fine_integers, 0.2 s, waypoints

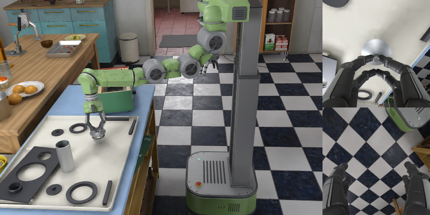R 65 -596 725, 0 0 -100, 69 72 0, 126, tips 18 -74 147, 18 74 147, -18 74 147, -18 -74 147. L 631 447 875, -6 16 -99, -96 -28 1, 9, tips 19 12 146, 18 -13 146, -18 -5 143, -18 5 143. Base. Camera 142 1792 1756, 11 -86 -49, -99 -10 -5
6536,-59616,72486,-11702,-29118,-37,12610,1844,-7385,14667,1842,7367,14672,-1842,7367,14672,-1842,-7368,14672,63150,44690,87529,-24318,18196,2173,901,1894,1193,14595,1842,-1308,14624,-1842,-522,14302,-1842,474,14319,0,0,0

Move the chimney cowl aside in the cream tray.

6462,-59650,72462,-11709,-29124,-44,12610,1844,-7381,14669,1842,7362,14675,-1842,7362,14675,-1842,-7362,14675,63406,44967,85947,-24198,18159,2078,0,1881,-1010,13400,1842,1987,12813,-1842,1782,12897,-1842,-1826,12917,-4,5,-1
